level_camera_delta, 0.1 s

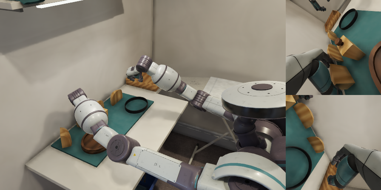R -46 720 1407, 27 79 55, -89 -1 45, 40, tips 22 28 153, 30 88 155, 6 88 155. L -398 835 1145, -42 90 13, -31 -1 -95, 89, tips 21 -3 154, 30 -111 155, 6 -113 154. Base. Camera 936, 0 52 86, 100 1 0

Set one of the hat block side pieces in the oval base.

R500499499500500500501t500500500i500500500m500500500 L500522500500500500497t500501500i500499500m500501500 B500500500
